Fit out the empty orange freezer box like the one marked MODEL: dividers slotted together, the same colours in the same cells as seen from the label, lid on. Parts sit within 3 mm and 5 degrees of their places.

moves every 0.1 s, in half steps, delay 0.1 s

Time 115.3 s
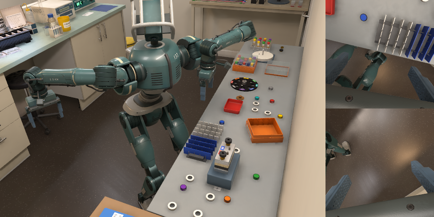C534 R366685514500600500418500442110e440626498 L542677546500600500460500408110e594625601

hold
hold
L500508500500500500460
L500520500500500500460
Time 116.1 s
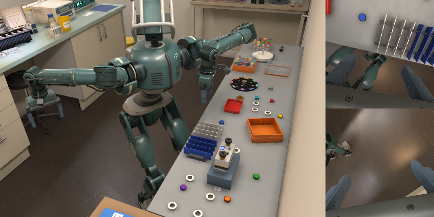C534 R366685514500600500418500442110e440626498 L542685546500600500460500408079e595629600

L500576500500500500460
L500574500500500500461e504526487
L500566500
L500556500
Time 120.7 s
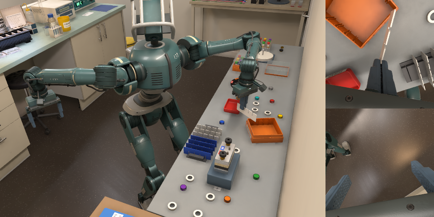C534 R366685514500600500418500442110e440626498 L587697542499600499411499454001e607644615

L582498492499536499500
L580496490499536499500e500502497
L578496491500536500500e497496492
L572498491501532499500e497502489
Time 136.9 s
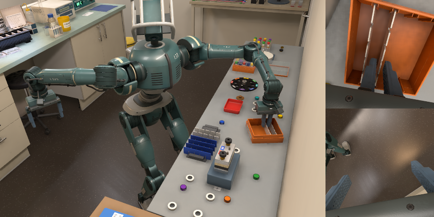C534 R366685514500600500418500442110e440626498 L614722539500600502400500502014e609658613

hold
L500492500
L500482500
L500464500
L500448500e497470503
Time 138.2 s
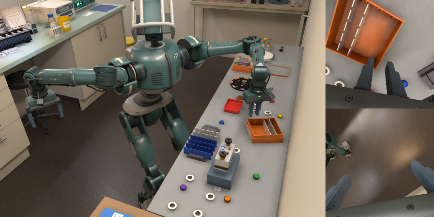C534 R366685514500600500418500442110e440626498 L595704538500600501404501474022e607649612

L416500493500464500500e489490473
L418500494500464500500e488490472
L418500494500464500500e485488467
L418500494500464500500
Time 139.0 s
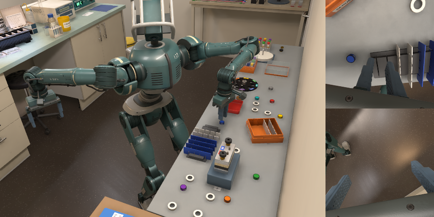C534 R366685514500600500418500442110e440626498 L558704535500600500432500427022e601644598

L421504494500466500500e468486456
L426508494500468500500e465482459
L440516496500472500500e471494464
L456522497499480501500
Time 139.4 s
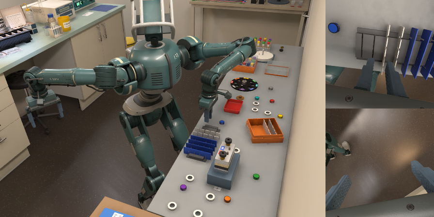C534 R366685514500600500418500442110e440626498 L541706533500600500452501412022e593641588

L474524498499490501500
L490520499500496500500
L499514499
hold
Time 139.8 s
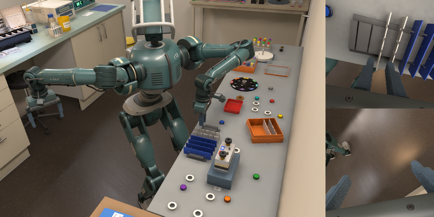C534 R366685514500600500418500442110e440626498 L536710533500600500458500409022e590642584

hold
hold
L500506500
L500514500
L499526501499500501500
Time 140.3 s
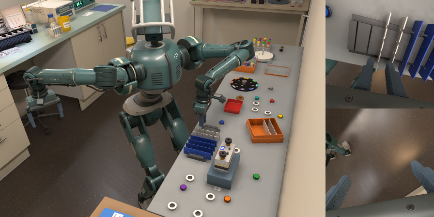C534 R366685514500600500418500442110e440626498 L537711533500600500458500409022e591643583

L499534501
L501538501
L500534500
L500524500
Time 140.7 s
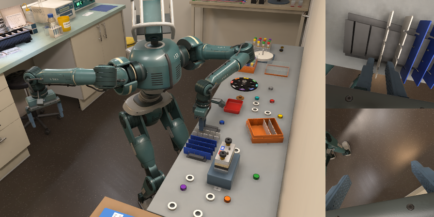C534 R366685514500600500418500442110e440626498 L537718533500600499458499409022e591647583

L500514500
hold
hold
L500500500500500500478
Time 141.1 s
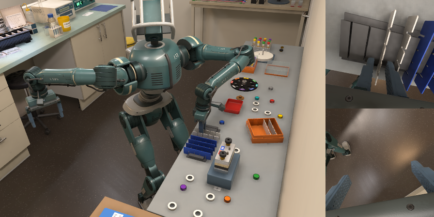C534 R366685514500600500418500442110e440626498 L537722533500600499458499409022e591649582

hold
hold
hold
hold
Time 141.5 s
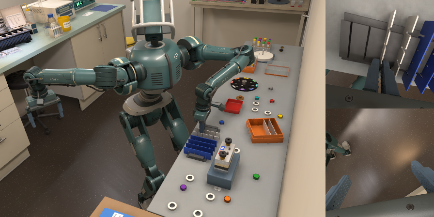C534 R366685514500600500418500442110e440626498 L537722533500600499458499409002e591649582

hold
L500498500
L500492500
L500480500
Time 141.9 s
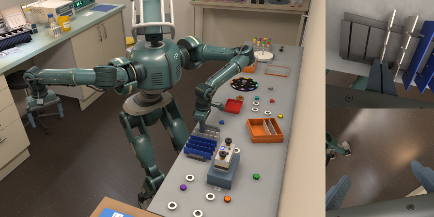C534 R366685514500600500418500442110e440626498 L537721533500600499458499409001e591649582

L500460500e499472507
L500442500
L503432500
L508428500500504500500
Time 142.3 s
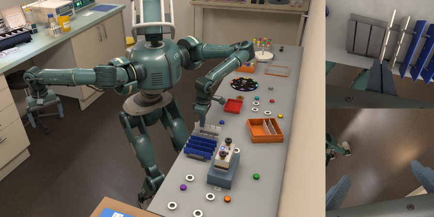C534 R366685514500600500418500442110e440626498 L537712533500600499458499409001e591644583

L523440502500510500500
L537458505500516500500
L554478504500526500500
L567490505500532500500
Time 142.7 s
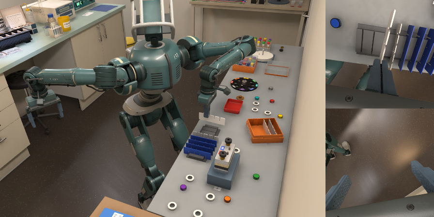C534 R366685514500600500418500442110e440626498 L543700533500600499450499414001e593639588

L572498508500534500500
L575500508500536500500e527508542
L577502506500536500500
L574500506500536500500
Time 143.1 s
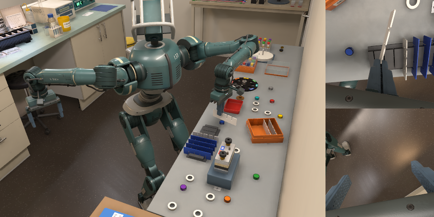C534 R366685514500600500418500442110e440626498 L559699535499600499429499430001e600642597

L574500506501536499500
L575500508501536499500
L575500508500536500500
L575500508500536500500
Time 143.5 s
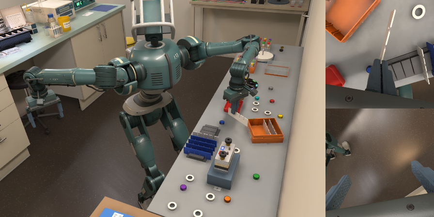C534 R366685514500600500418500442110e440626498 L576699537499600500413499451001e604645605

L574500506500536500500e509506522
L574500506500536500500e508504521
L574500506499536499500e508506521
L574502506499536499500e506506517
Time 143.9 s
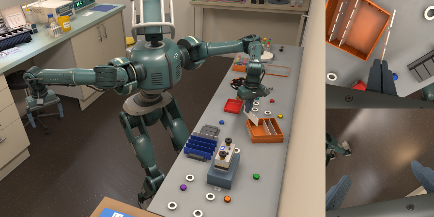C534 R366685514500600500418500442110e440626498 L592699538499600500403499477001e607647611

L567510505501532499500
L555522505501526499500
L538534503500518500500
L523538502499512499500
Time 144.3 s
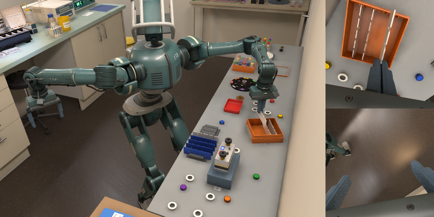C534 R366685514500600500418500442110e440626498 L606703539500600500400500499001e608649614

L510534501
L503524500
L500512500
hold
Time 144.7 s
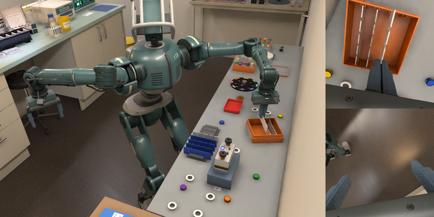C534 R366685514500600500418500442110e440626498 L608709540500600500400500502001e609653615

hold
L499502499
L497506497
L497510497
L499510499
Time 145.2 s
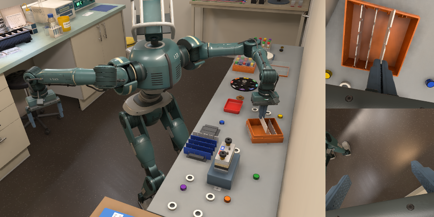C534 R366685514500600500418500442110e440626498 L607710539500600500400500502001e609653615

L500510500
L500510500
L500512500
L500512500
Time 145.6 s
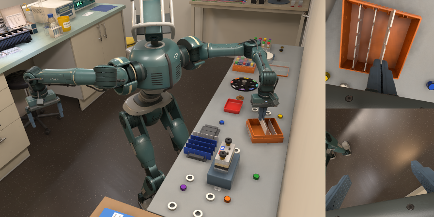C534 R366685514500600500418500442110e440626498 L607712539500600500400500502001e609654614

L500516500501500499500
L501512499
L500508500
L500510500
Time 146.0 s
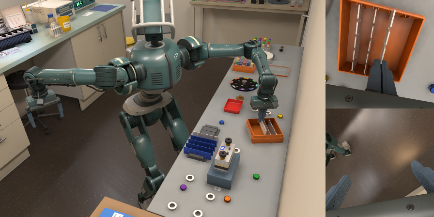C534 R366685514500600500418500442110e440626498 L607715539501600500400501502001e609655614

L500512500
L500510500
L500510500
L500510500
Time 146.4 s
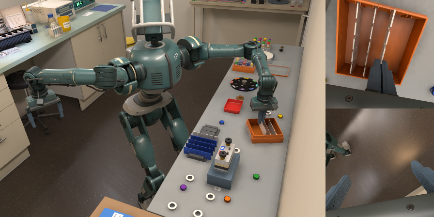C534 R366685514500600500418500442110e440626498 L607717539501600500400501502001e609656614

L500510500
L500510500
L500512500
L500512500
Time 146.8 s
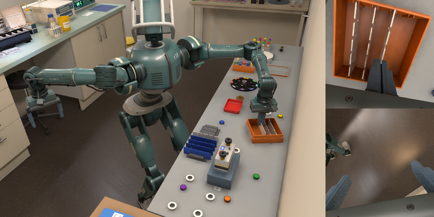C534 R366685514500600500418500442110e440626498 L607719539501600500400501502001e609657614

L501510501
L501510501
L500508500
L500504500
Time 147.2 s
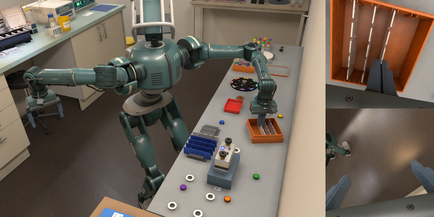C534 R366685514500600500418500442110e440626498 L607722539501600500400501502001e609658614

hold
hold
L500502500500500500513
hold
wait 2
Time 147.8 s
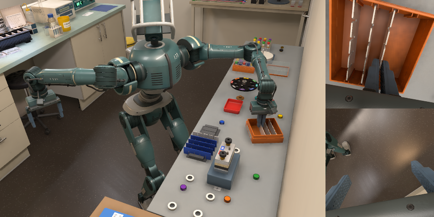C534 R366685514500600500418500442110e440626498 L607722539501600500400501502010e609658614

L500496500
L500488500e499486499
L500472500
L499454499
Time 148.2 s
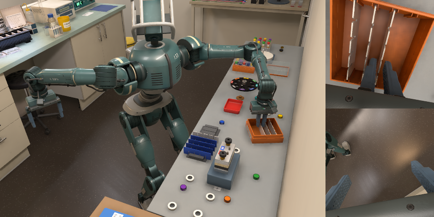C534 R366685514500600500418500442110e440626498 L608721539501600500400501502014e609657614

L496442499500498500500
L487438499500494500500
L472446495500486500508
L453464492500478500500
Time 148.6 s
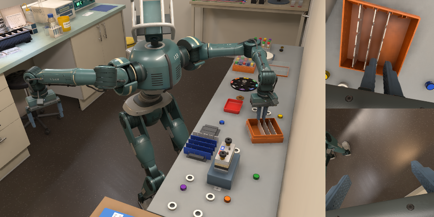C534 R366685514500600500418500442110e440627499 L606710539501600500400501500014e608653614

L439482489500472500500
L427494487501468501500
L423498485501466501500e489486471
L420500485500464500500e488484469
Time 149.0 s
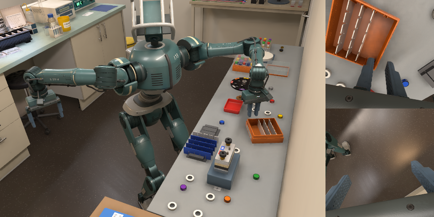C534 R366685514500600500418500442110e440627499 L593704537501600500402501480022e607650610

L422500487500464500500e486488468
L420502485500464500500e483492462
L420500485500464500500e480490460
L422498487499464501500e479490461
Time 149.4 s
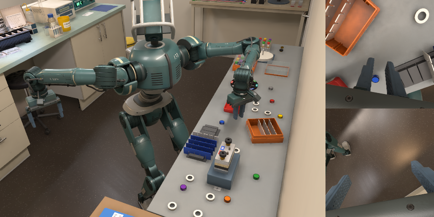C534 R366685514500600500418500442110e440626498 L576704533501600500411501455022e604647603

L422500487499462501500e476490458
L420500485500462500500
L420500485500464500500
L422500487500464500500
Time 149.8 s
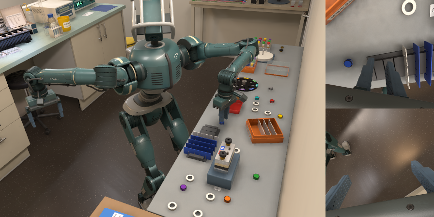C534 R366685514500600500418500442110e440626498 L558704530501600500427501432022e598645593

L425502487499464501500
L427506487499466501500
L435512488500470500500e463494460
L449520490500478500500e469498468
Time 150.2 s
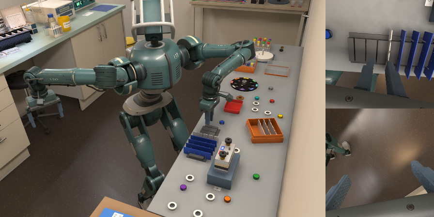C534 R366685514500600500418500442110e440626498 L541705527500600500448500415022e591643584

L467524494500486500500e481504479
L486522498499492501500
L496516499
L500510500
